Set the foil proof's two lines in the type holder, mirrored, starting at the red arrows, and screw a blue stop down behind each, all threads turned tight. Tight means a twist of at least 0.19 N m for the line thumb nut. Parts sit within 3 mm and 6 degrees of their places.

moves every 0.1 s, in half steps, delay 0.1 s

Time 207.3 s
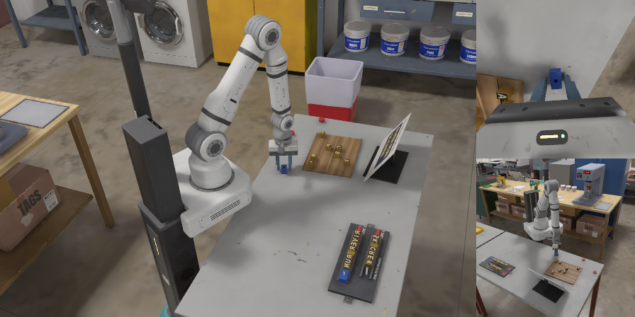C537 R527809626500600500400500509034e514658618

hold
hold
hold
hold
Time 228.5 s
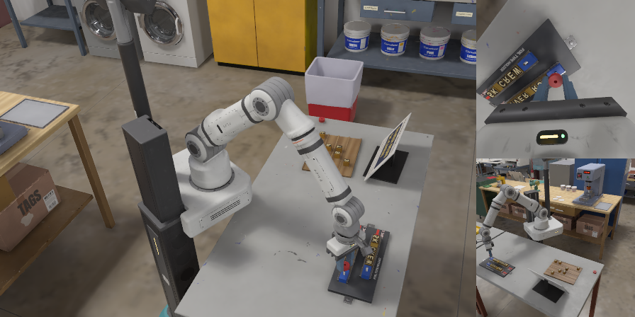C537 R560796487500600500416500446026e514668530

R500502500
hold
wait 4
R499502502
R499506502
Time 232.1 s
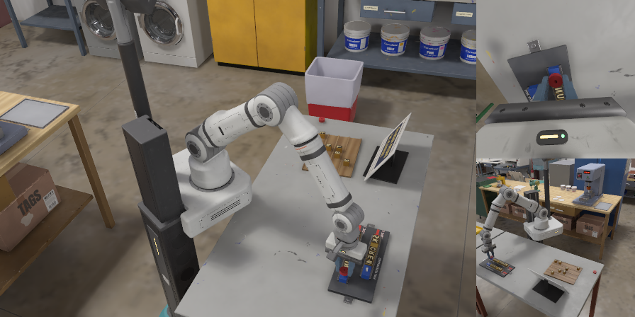C537 R561802487500600500422500563026e517671528

R499502502501616498500
R497502501501616498500
R497502501503616499500
R497502501503614499500
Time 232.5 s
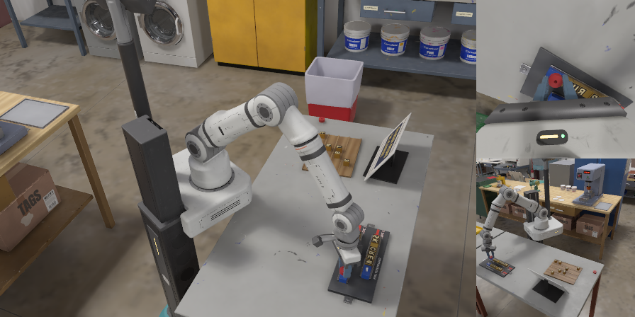C537 R561802487500600500492500600026e517671528

R499502502503614499500
R499502504503616499500
R499502504503616499500
R499502504503614499500
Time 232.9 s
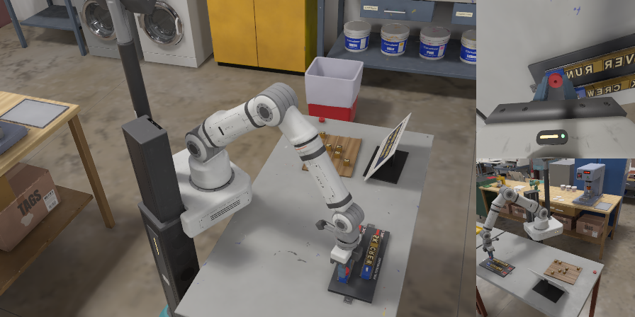C537 R561802487500600500567500574026e517671528

R499502504501614496500
R499502504501614496500
R499502504501616496500
R499502504501616496500
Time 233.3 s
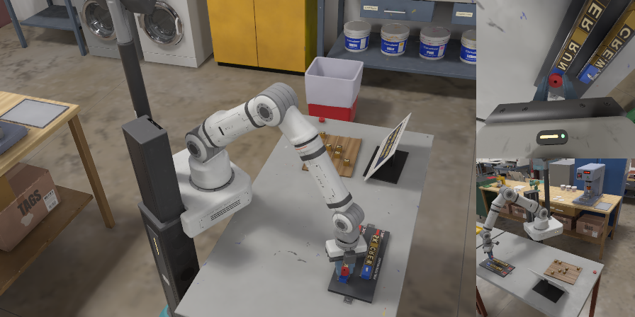C537 R560802487499600500600501503026e517671528

R501502504501614496500
R501502504501614496500
R501502504501614496500
R501502503499614496500
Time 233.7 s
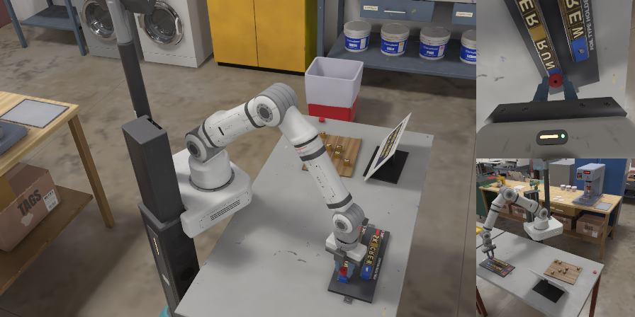C537 R560802487499600500571500429026e517671528

R501502503499614497500
R501502503501616498500
R501502503501612498500
R501502503499596497500
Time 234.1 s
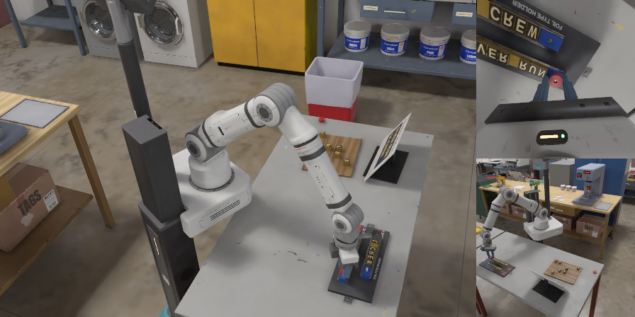C537 R560802487500600500497500400026e517671528

R501502503501576498510
R501502503500544500508
R502502501500518500500
hold
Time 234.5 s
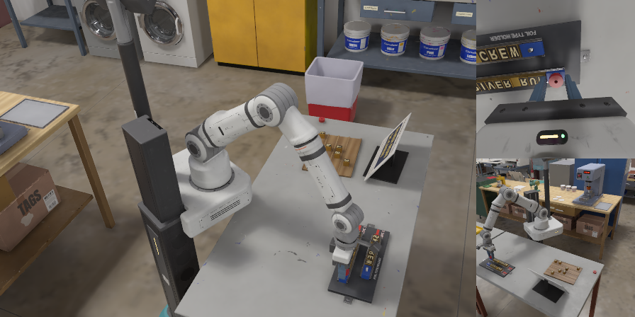C537 R560802488500600500454500411034e517671528

R498498499
R500498500
R500496500500494500500
R501498498500472500500
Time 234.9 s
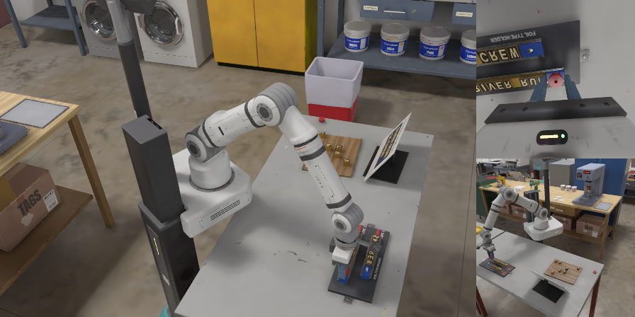C537 R561802487500600500454500411034e517671528

R500498500500446500500
R500500500498418499500
R500500500498398499500
R500500500500388500500
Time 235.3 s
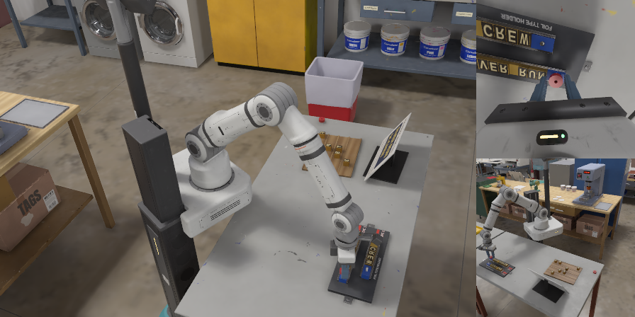C537 R560802487501600500496500400034e516671528

R500500500500386500500
R500500500500386500500
R500500500497386501500
R500500500497386501500
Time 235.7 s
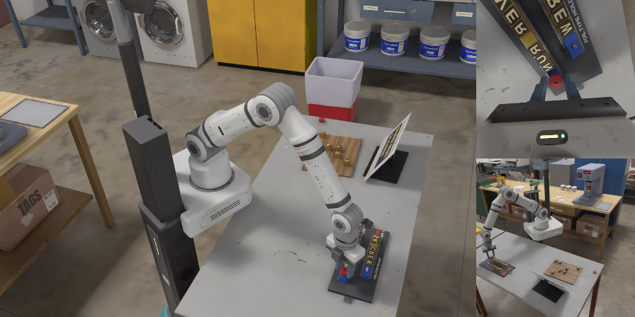C537 R560802487501600500570499428034e516671528

R500500500500386500500
R500498500500386500500
R500498500500386500500
R500500500499386502500
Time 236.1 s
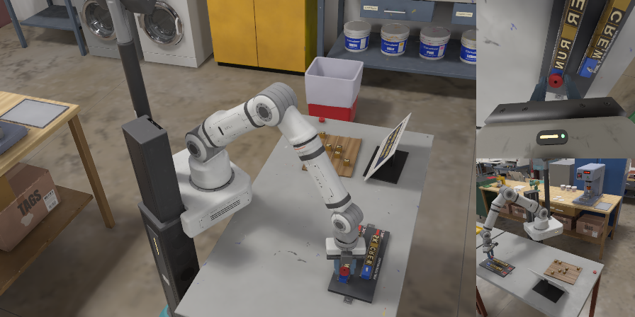C537 R560802487501600500600499502034e516671528

R500500500499386502500
R500500500500386500500
R500500500500386500500
R500500500498386499500
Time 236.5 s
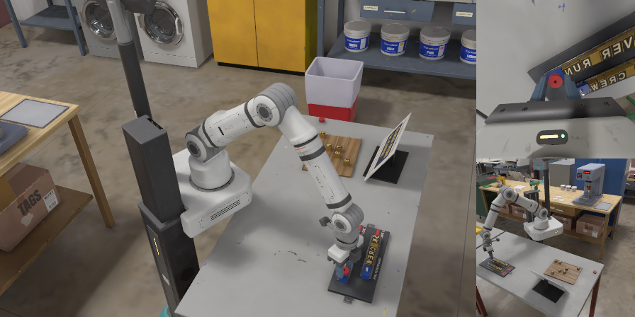C537 R561802487501600501568499574034e516671528

R500500500498386499500
R499500502500386500500
R500500500499386502500
R500500500497386501500
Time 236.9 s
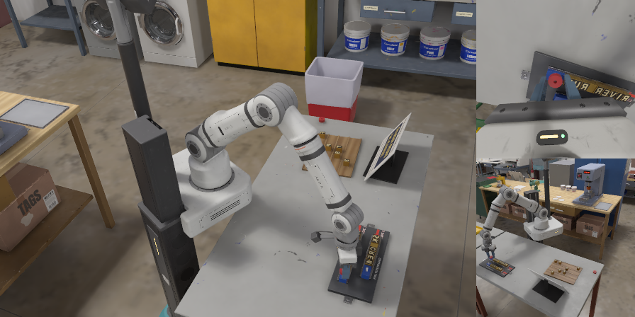C537 R560802487500600501493499600034e516671528

R500500500498386499500
R500500500500386500500
R500500500500386500500
R500500500500386500500
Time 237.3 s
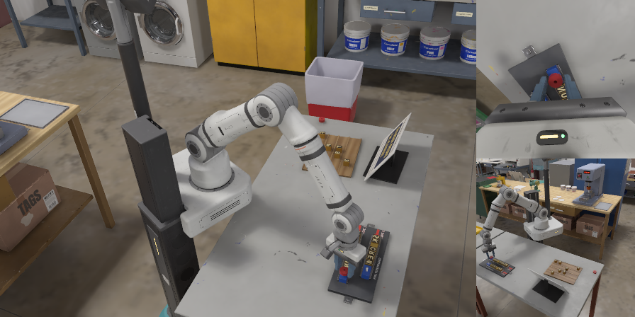C537 R561802487500600500423500564034e517671528

R500498500498386499500
R500498500498386499500
R500500500497390501500
R500500500499406502500
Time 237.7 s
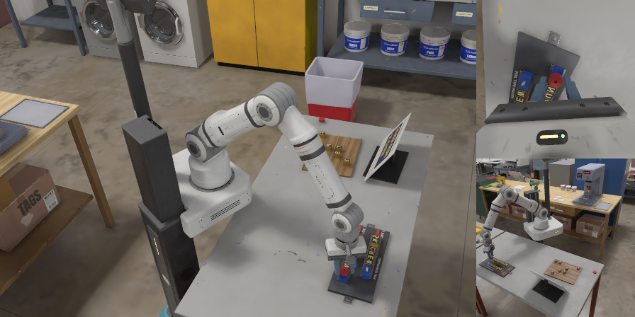C537 R561802487500600500401500488034e516671528

R500500500500426500500
R500500500500456500500
hold
hold
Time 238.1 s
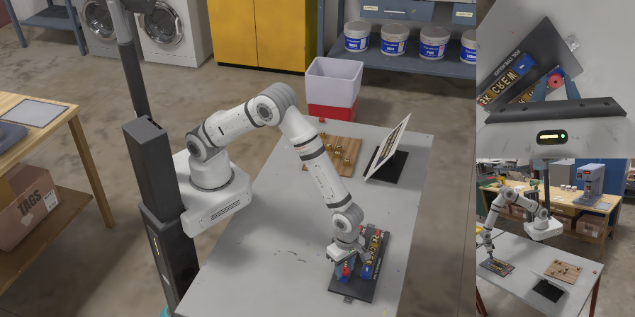C537 R561802487500600500416500446034e517671528

hold
R500500500500500500484
hold
hold
hold
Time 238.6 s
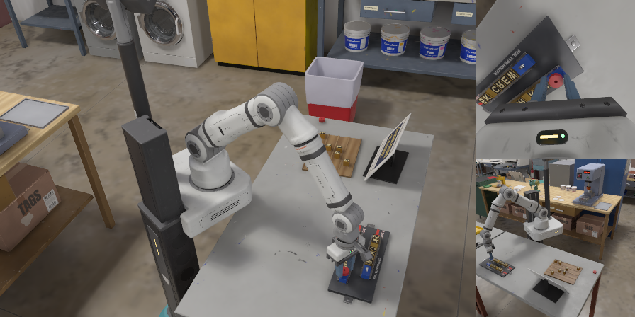C537 R561802487500600500416500446028e517671528

hold
hold
R500500500500504500500
R500500500501528498490
R500500500501556498500
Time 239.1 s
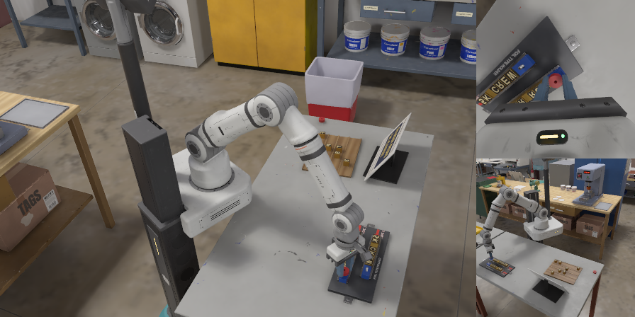C537 R560802487500600500415500447025e517671528

R500500500500584500500
R500500500501602498500
R500498500501610498500
R500498500501614498500
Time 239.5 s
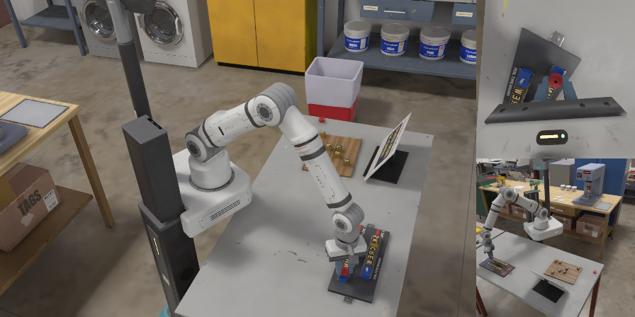C537 R560802487500600500400500498025e517671528

R499498502501614498500
R499498502501614498500
R500498500501614498500
R500498500501614498500
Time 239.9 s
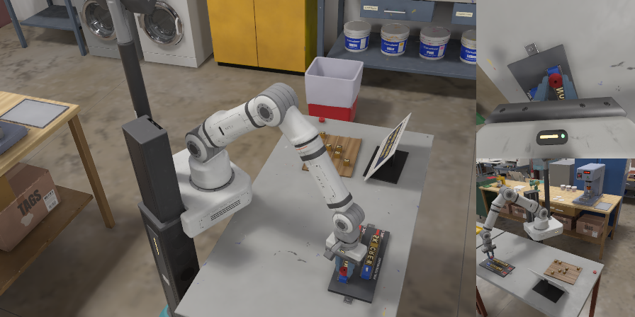C537 R560802487499600500429500571025e517671528

R500498500501614498500
R500498500501614498500
R500498500501614498500
R500498500501614498500
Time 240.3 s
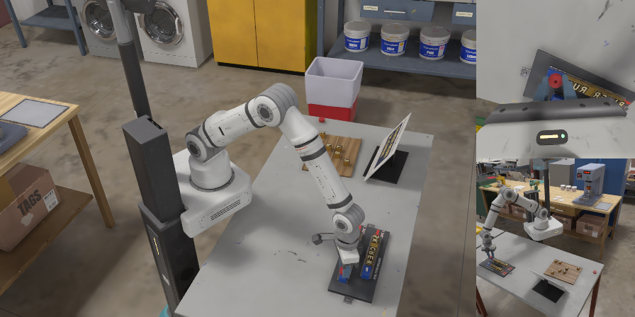C537 R560802487499600501503499600025e517671528

R500498500499614497500
R500498500499614497500
R500498500499614497500
R500498500499614497500
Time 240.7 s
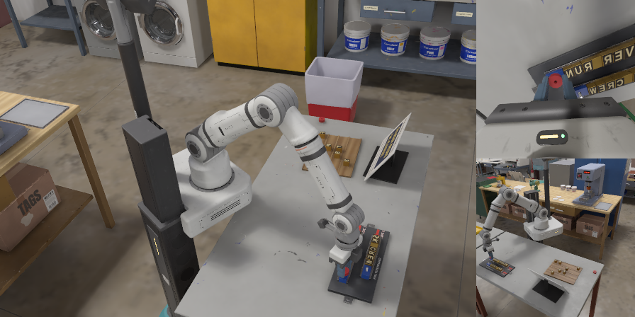C537 R560802487500600501574500567025e517671528

R500498500499614497500
R500498500499614497500
R500498500498614499500
R500498500500614500500
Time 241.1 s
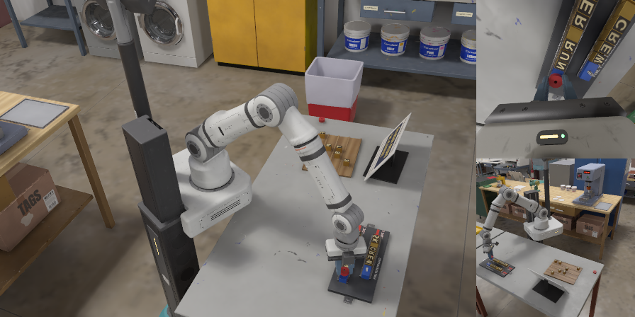C537 R560802487500600501600500492025e516671528

R500498500500614500500
R500498500500612500500
R500498500500614500500
R500498500500614500500
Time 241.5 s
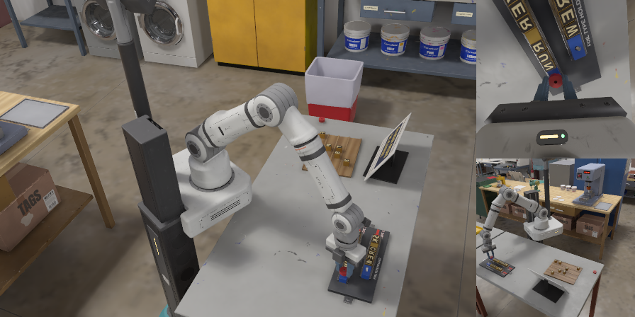C537 R561802487500600500563500422025e517671528

R500498500500614500500
R500498500501610498500
R500498500501596498500
R500498500501576498510
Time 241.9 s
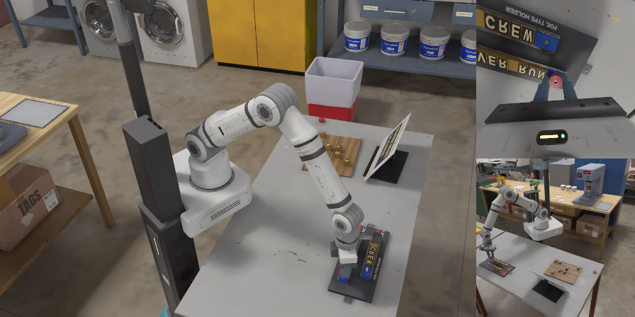C537 R561802487500600500488500401025e517671528

R500498500501544498509
hold
R499498502500502500500
R499500502500496500500
